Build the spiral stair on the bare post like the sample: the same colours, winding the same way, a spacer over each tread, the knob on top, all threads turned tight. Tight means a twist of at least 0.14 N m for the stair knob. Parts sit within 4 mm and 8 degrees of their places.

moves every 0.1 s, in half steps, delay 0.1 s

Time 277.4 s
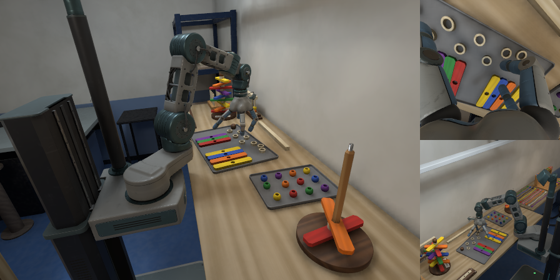C525 R525599504500600499500499400149t500374636i541500658m500541658r375500636e477505458

R489544528
R497538512
R499524502
hold
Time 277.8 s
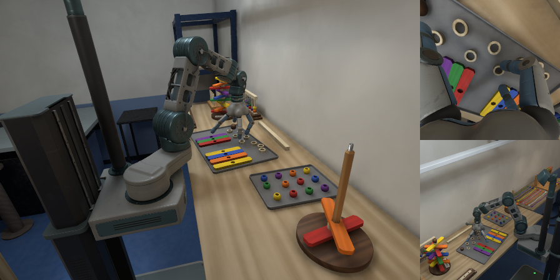C525 R523607510500600499504499400149t500374636i541500658m500541658r375500636e479508464

R501502498
hold
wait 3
R500500500500498500500
hold
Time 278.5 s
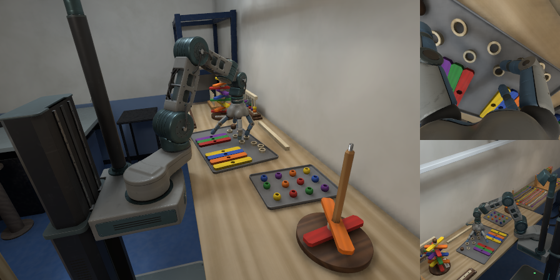C525 R523608510500600500504500400149t500374636i541500658m500541658r375500636e479508464

hold
R500508500
R498518499
R498526499
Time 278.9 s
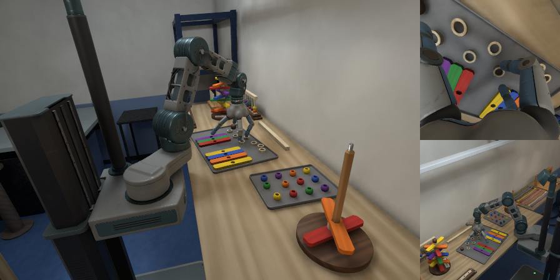C525 R523609510500600500505500400149t500374636i541500658m500541658r375500636e479508464

R500526500
R500522500
R500518500
hold
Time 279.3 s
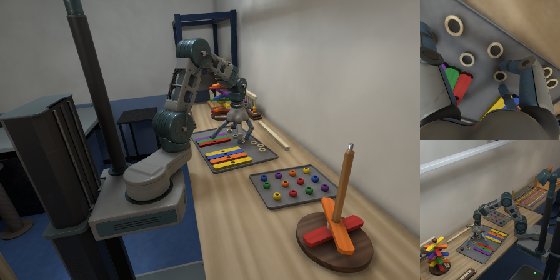C525 R522614510500600500505500400149t500374636i541500658m500541658r375500636e481509466

hold
hold
Ri497500501m500496501
Rm500497501
Ri497500501m500497501
